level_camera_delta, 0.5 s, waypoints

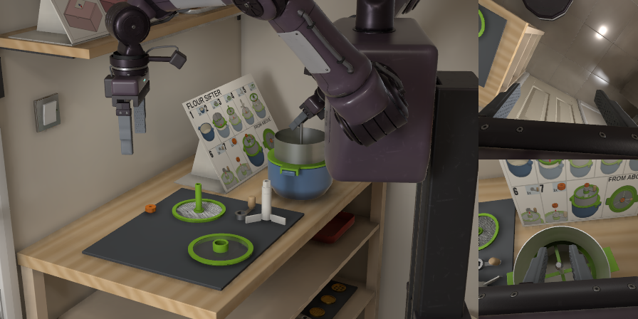R 167 715 2222, -58 74 34, 51 0 86, 32. L -195 462 1363, 0 100 0, -7 0 -100, 110. Base. Camera 927, 0 35 94, 100 0 0

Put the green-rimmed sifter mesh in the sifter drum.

R468440487499509499519 L501500499500500500500 B500500500
